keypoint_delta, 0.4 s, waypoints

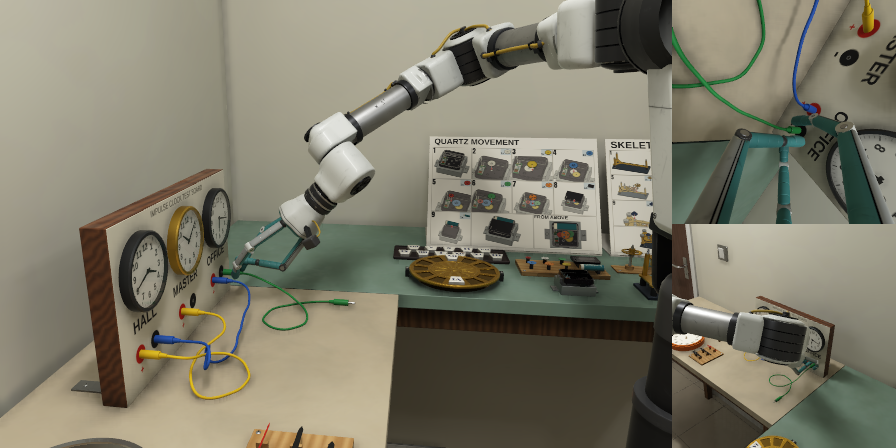R -180 380 992, -70 71 10, -70 -70 10, 32, tips 0 28 181, 17 10 200, -18 10 199. Camera 433, 0 27 96, 100 0 0

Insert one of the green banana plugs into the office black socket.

R499500500492491501508507498t500490506i492496498m508496498
